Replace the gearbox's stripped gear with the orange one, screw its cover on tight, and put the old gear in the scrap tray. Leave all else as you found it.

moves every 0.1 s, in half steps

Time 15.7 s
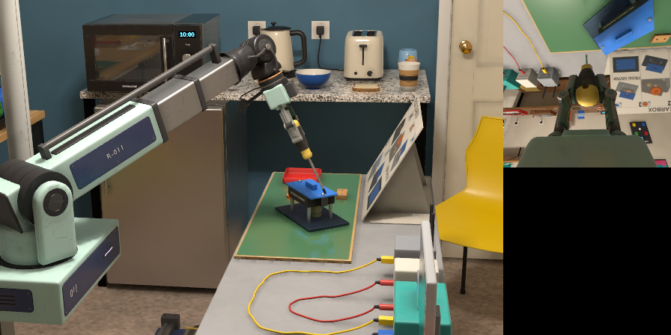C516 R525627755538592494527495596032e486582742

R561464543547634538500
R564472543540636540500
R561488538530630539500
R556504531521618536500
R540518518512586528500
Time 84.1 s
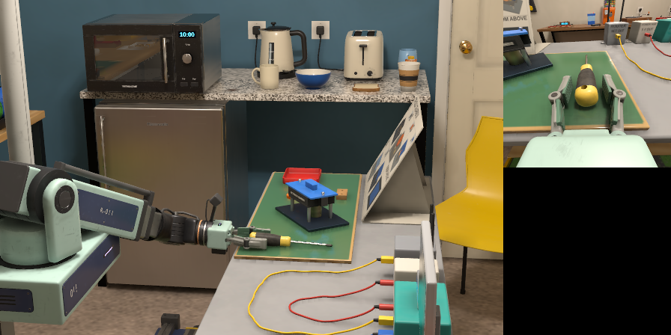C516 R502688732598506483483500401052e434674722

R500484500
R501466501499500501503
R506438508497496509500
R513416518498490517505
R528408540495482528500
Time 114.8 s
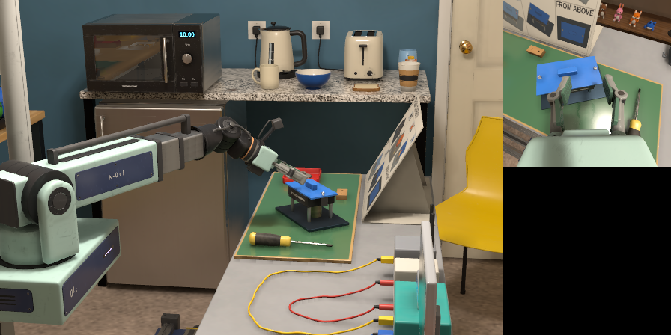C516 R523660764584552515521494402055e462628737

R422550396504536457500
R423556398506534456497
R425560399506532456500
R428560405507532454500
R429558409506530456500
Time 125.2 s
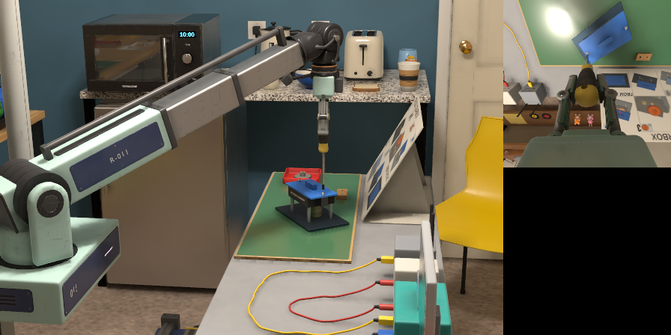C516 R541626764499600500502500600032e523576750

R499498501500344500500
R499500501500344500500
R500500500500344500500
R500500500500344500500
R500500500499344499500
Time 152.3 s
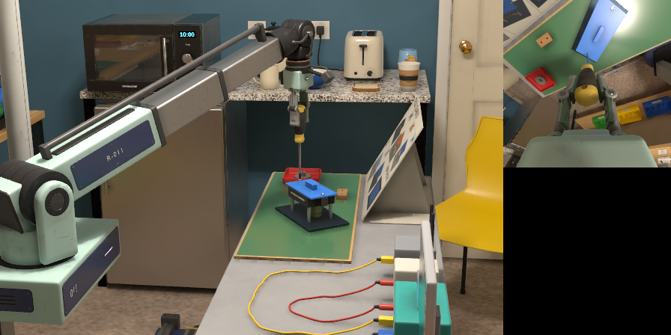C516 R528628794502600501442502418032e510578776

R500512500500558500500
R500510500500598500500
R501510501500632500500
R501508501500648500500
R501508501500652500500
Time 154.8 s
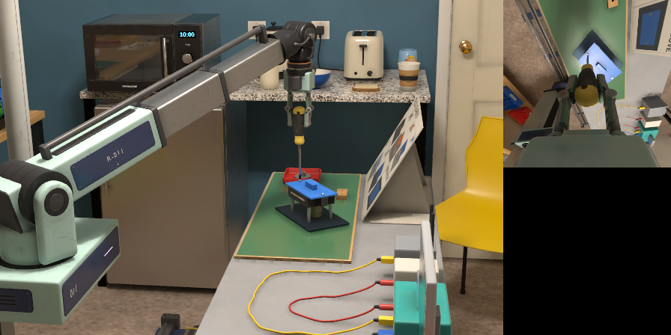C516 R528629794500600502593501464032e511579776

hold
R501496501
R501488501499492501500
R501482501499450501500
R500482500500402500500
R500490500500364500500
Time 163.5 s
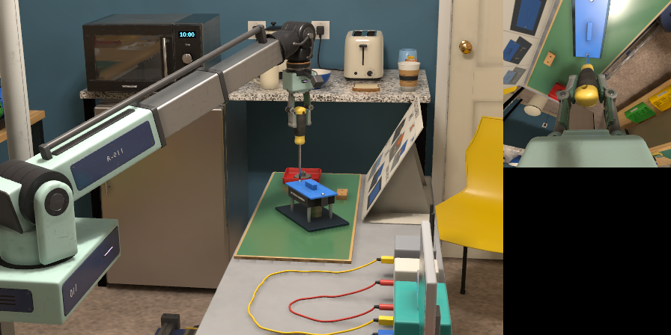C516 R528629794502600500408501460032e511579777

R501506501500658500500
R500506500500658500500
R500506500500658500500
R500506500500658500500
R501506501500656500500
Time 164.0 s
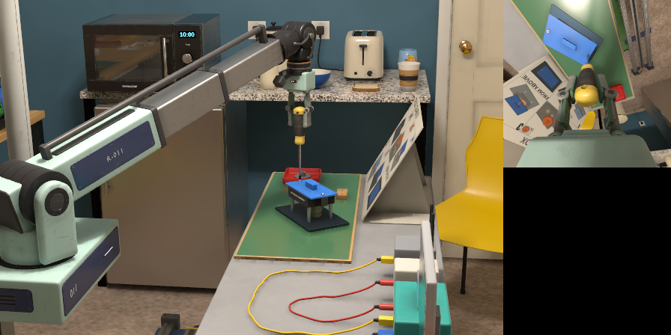C516 R528629794501600499424501565032e511579777

R501506501500656500500
R501506501500656500500
R500506500500658500500
R500506500500658500500
R500506500500658500500
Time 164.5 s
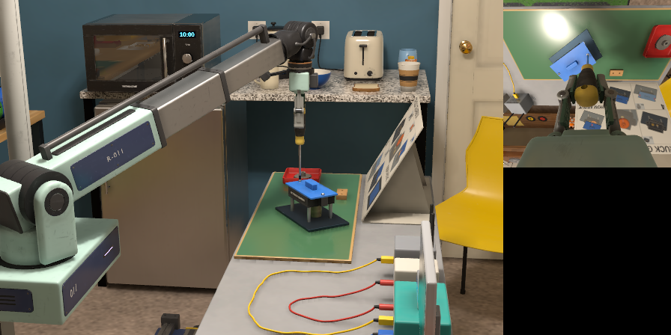C516 R528629794499600499524501597032e512579777

R500506500500658500500
R500506500500658500500
R500506500500658500500
R500506500500658500500
R500506500500656500500
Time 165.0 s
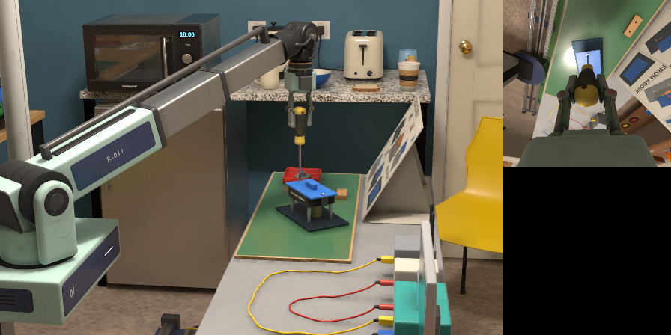C516 R528629794499600501598501521032e512579776

R500504500500648500500
R500496500500608500500
R500488500500552500500
R500484500500474500500
R500484500500410500500
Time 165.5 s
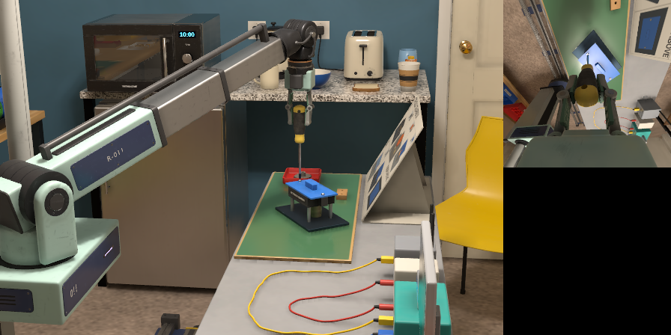C516 R528627794499600501597501477032e512578776

R500490500500368500500
R500496500500350500500
R500498500500346500500
R500500500500344500500
R500500500500346500500
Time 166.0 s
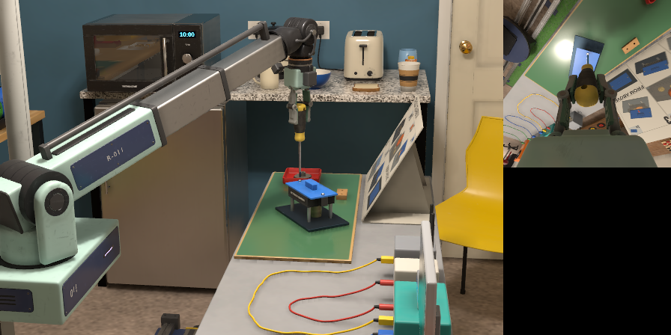C516 R528627794498600500568501574032e512576777

R500500500500344500500
R500500500500346500500
R501500501500344500500
R501500501500346500500
R500498500500344500500
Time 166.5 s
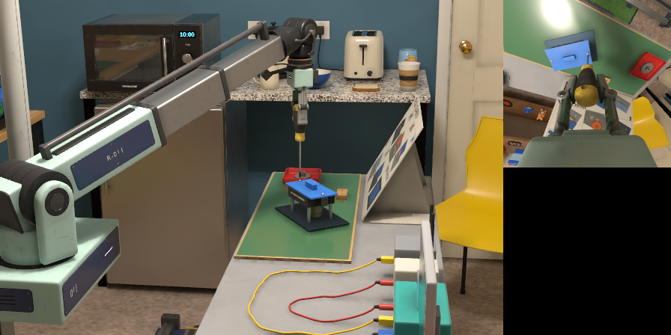C516 R528627794500600499464501593032e512577777

R500498500500344500500
R500498500500344500500
R500500500500346500500
R500500500500346500500
R500500500500346500500
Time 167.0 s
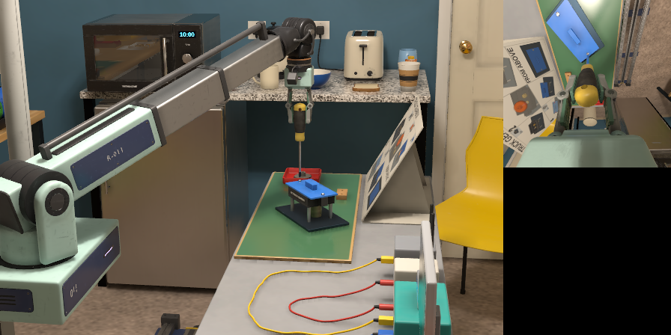C516 R528627794501600499400501510032e511576777

R500500500500344500500
R500500500500344500500
R499500499500344500500
R499504499500346500500
R499508499501354499500
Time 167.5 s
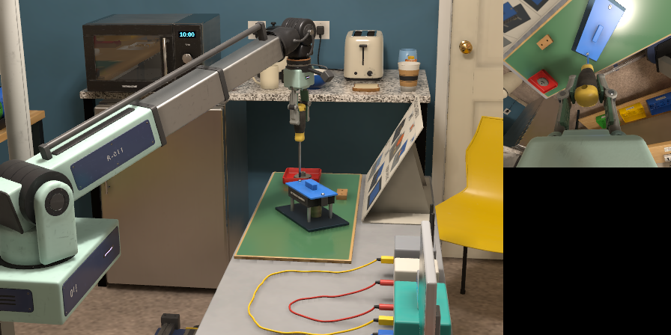C516 R528627794501600500447501415032e511577776

R500508500501394499500
hold
R500500500500478500500
R500500500
hold
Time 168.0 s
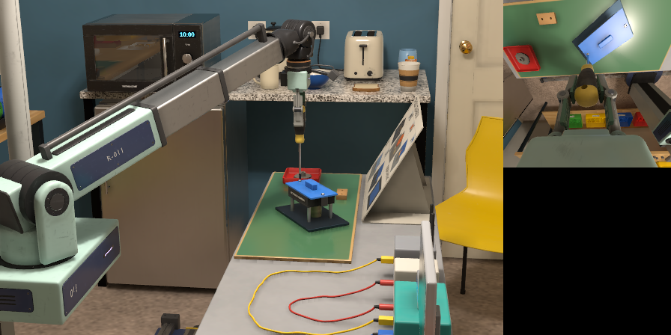C516 R528628794501600501481501402032e511578776

hold
R500508500
R500514500500508500500
R500514500500550500500
R500508500500598500500
R500506500500636500500
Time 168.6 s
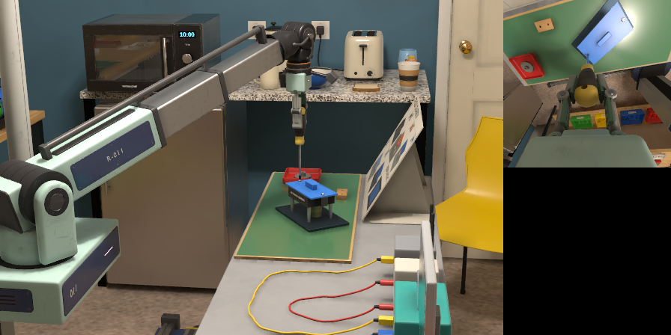C516 R528629794502600501460502408032e511579776

R501506501500650500500
R501506501500654500500
R501506501500656500500
R501506501500658500500
R501506501500658500500
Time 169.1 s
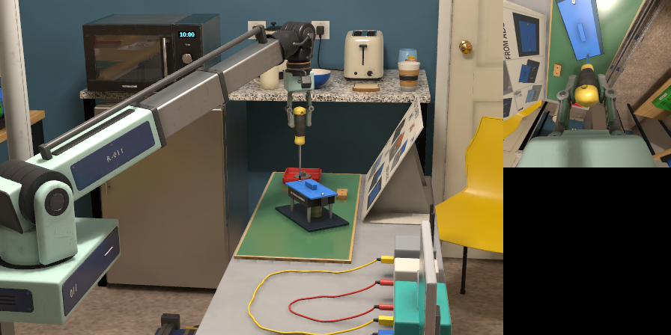C516 R528629794501600499400501492032e511579777

R501506501500656500500
R500506500500656500500
R500506500500656500500
R500506500501656499500
R500506500500656500500
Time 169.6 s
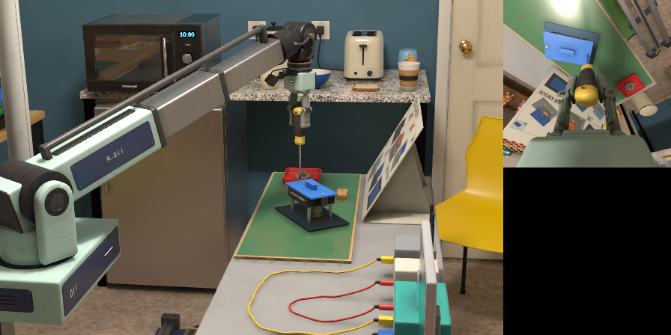C516 R528629794500600498449501586032e512579778

R500506500500656500500
R503506500500658500500
R500506500500658500500
R500506500500658500500
R500506500500656500500
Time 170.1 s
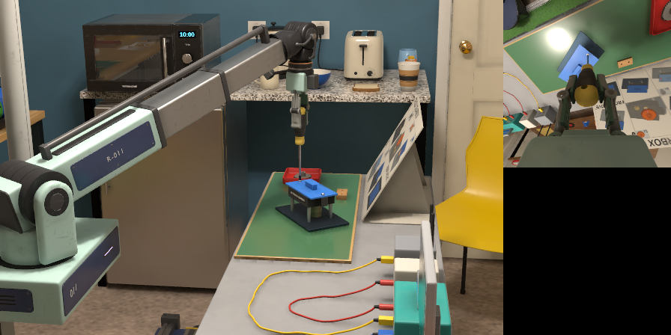C516 R528629794498600499555501584032e512579777

R500506500500656500500
R500506500500656500500
R500506500500656500500
R500504500500648500500
R500496500500608500500
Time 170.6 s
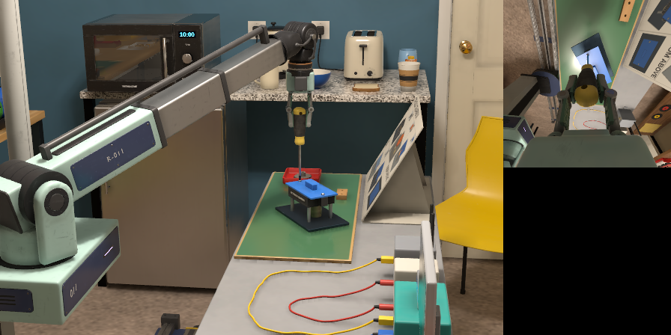C516 R528629794499600501599501490032e512579776

R500488500500552500500
R500484500500474500500
R500484500500408500500
R500490500500366500500
R500496500500350500500
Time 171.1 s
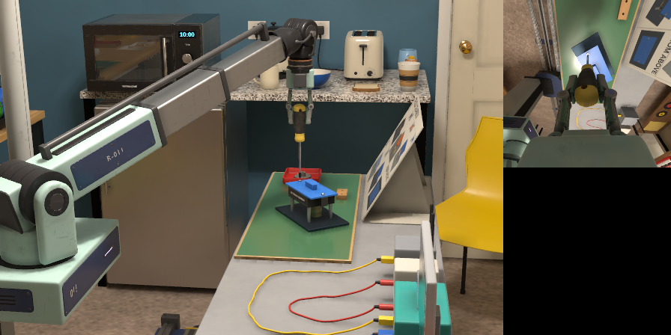C516 R528627794499600501600501506032e512577776

R500498500500346500500
R500500500500346500500
R500500500500346500500
R500500500500346500500
R500500500500346500500
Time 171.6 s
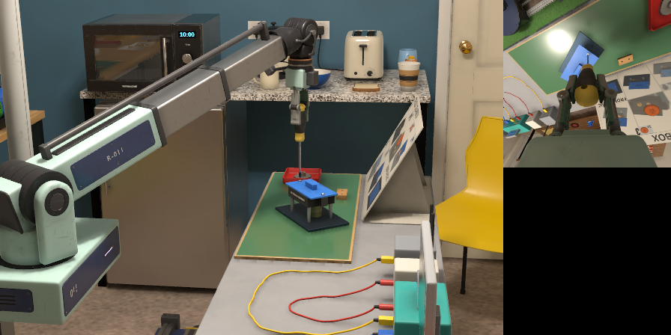C516 R528627794499600499540501592032e512577777

R501500501500344500500
R501500501500344500500
R500498500500344500500
R500498500500346500500
R500498500500346500500
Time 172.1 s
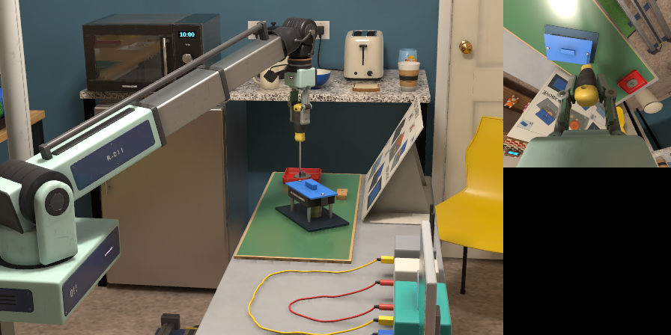C516 R528627794500600498436501577032e512577777

R500500500500346500500
R500500500500344500500
R500500500500344500500
R500500500500344500500
R500500500500344500500
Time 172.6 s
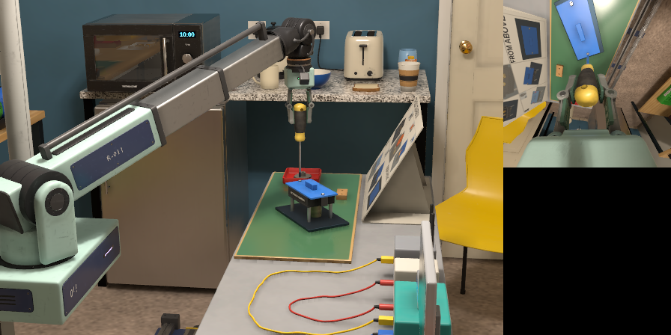C516 R528627794501600499403501476032e511577777

R499500499500346500500
R499504499500346500500
R499510499500354500500
R500516500500394500500
R500518500501450499500
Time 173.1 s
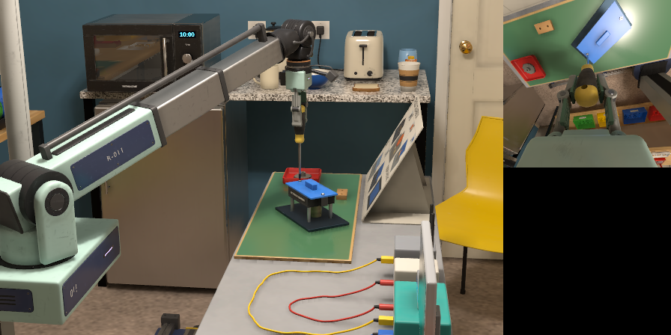C516 R528628794501600500465501406032e511578776

R500514500501528499500
R500508500500592500500
R501506501500634500500
R501506501499650501500
R500506500500656500500
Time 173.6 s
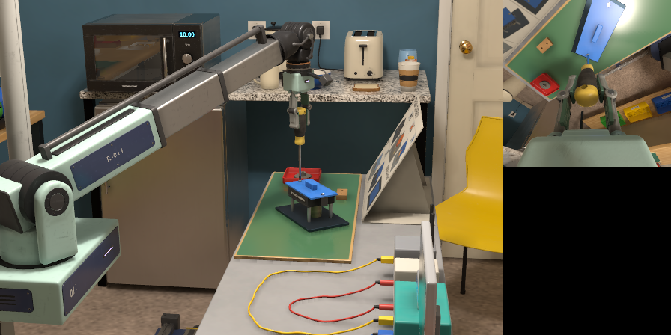C516 R528629794502600500426501432032e511579777

R500506500500658500500
R500506500500658500500
R501506501500658500500
R501506501500658500500
R501506501500658500500
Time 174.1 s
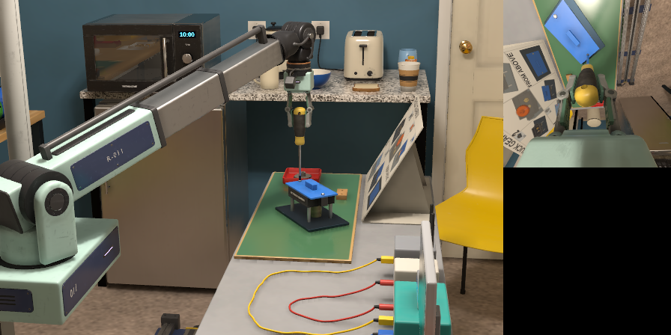C516 R528629794501600498407501536032e511579777

R501506501500656500500
R501506501500656500500
R500506500501658499500
R500506500501658499500
R500506500501658499500
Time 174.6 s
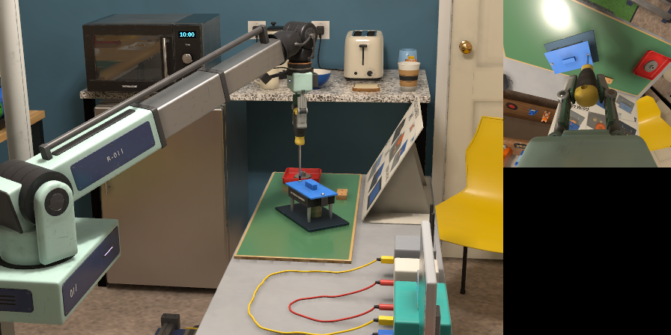C516 R528629794499600498491501600032e512579777

R503506500500658500500
R503506500500658500500
R500506500500658500500
R500506500499656499500
R500506500499656499500
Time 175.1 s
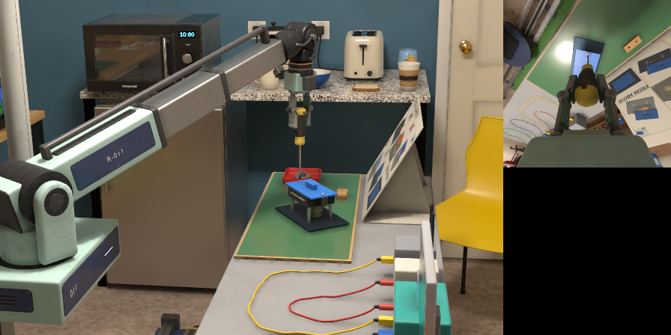C516 R528629794498600500585501552032e512579777

R500506500500658500500
R500506500500650500500
R500506500500608500500
R500506500499560499500
hold
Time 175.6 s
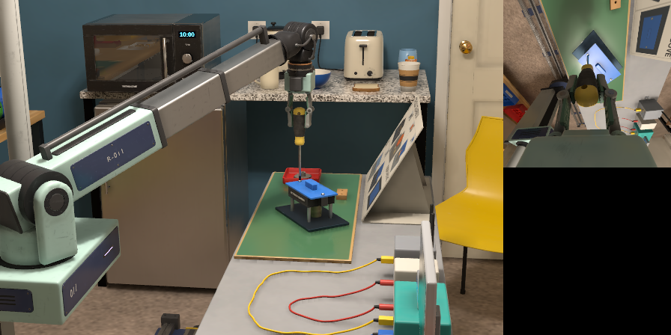C516 R528629794499600502595501469032e512579776

hold
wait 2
R500496500
R500488500500494500500
R501484499500452500500
R501482499500404500500
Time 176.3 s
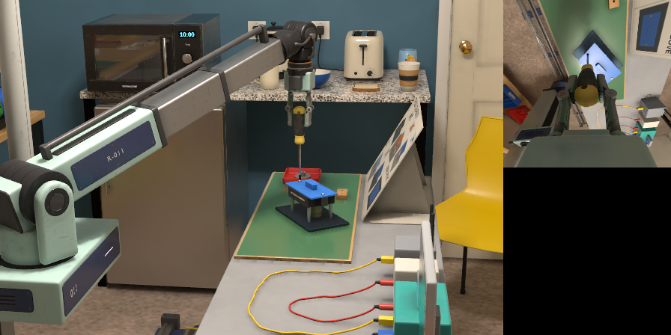C516 R528628794499600501595501470032e512578776

R500490500500366500500
R501496501500350500500
R500498500500346500500
R500500500500346500500
R500500500500346500500
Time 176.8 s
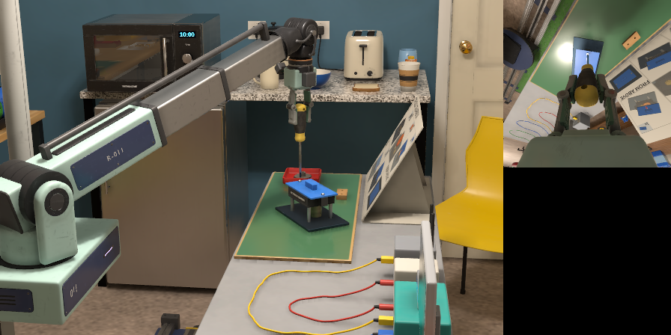C516 R528627794499600500582501557032e512577776

R500500500500344500500
R500500500499344499500
R500500500499344499500
R500500500500346500500
R500500500500346500500
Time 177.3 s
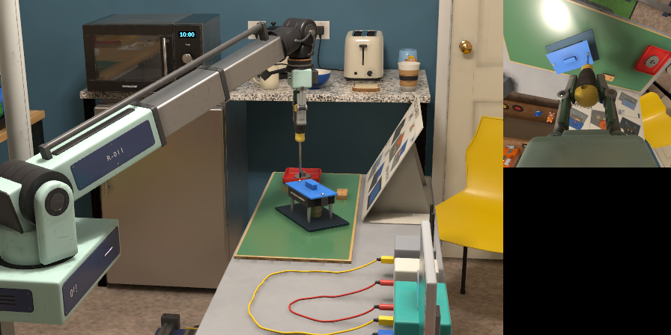C516 R528627794500600499475501597032e512577777

R501500501500346500500
R500498500500344500500
R499498501500344500500
R500498500500344500500
R500500500499344499500
